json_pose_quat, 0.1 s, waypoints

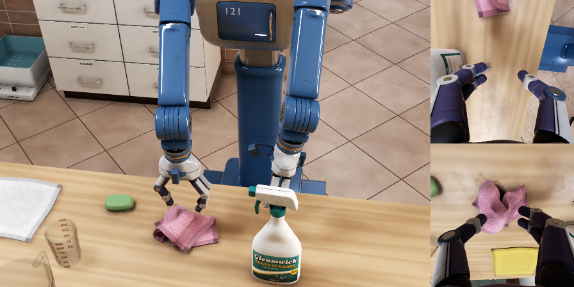R 657 -75 94, 1 2 -100, -2 100 2, 54, tips 0 -36 145, 12 35 147, -12 35 147. L 617 129 116, 2 -21 -98, -100 -6 0, 54, tips 0 36 146, 12 -35 147, -12 -36 147. Camera 1586 227 1113, -73 -17 -66, -19 98 -5
{"right": {"position": [0.657, -0.075, 0.094], "rotation": [0.004, -0.008, 1.000, 0.010], "gripper": 0.054, "thumb": [0.000, -0.036, 0.145], "index": [0.012, 0.035, 0.147], "middle": [-0.012, 0.035, 0.147]}, "left": {"position": [0.617, 0.129, 0.116], "rotation": [0.070, 0.725, -0.681, 0.077], "gripper": 0.054, "thumb": [0.000, 0.036, 0.146], "index": [0.012, -0.035, 0.147], "middle": [-0.012, -0.036, 0.147]}}

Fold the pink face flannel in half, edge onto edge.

{"right": {"position": [0.650, -0.094, 0.097], "rotation": [-0.006, 0.174, 0.984, 0.030], "index": [0.012, 0.035, 0.146], "middle": [-0.012, 0.034, 0.146]}, "left": {"position": [0.618, 0.129, 0.116], "gripper": 0.055, "thumb": [0.000, 0.037, 0.145], "middle": [-0.012, -0.035, 0.147]}}
